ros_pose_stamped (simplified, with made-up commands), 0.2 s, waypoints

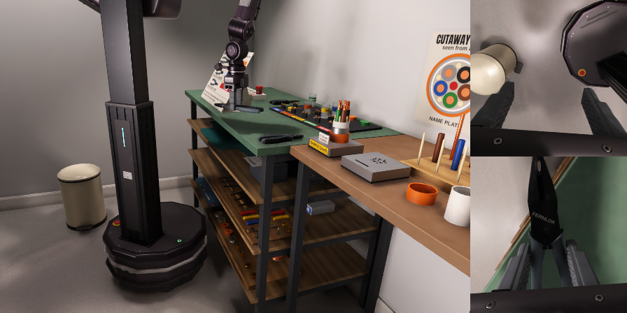R -30 -447 927, 0 0 -100, 99 -13 0, 38. L 226 282 980, 0 -1 -100, -49 -87 1, 75. Base. Camera -1189 -924 1187, 87 36 -35, 39 -92 2
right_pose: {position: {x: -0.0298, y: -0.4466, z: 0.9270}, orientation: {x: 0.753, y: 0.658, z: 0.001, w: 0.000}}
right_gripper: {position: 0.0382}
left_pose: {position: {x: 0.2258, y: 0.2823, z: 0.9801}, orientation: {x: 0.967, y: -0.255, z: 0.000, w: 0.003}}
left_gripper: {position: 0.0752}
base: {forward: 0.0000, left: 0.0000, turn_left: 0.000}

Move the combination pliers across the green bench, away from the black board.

right_pose: {position: {x: -0.0295, y: -0.4472, z: 0.8964}, orientation: {x: 0.753, y: 0.658, z: 0.000, w: 0.000}}
right_gripper: {position: 0.0283}
left_pose: {position: {x: 0.2263, y: 0.2814, z: 0.9798}, orientation: {x: 0.967, y: -0.255, z: -0.001, w: 0.002}}
base: {forward: -0.0001, left: -0.0001, turn_left: 0.000}
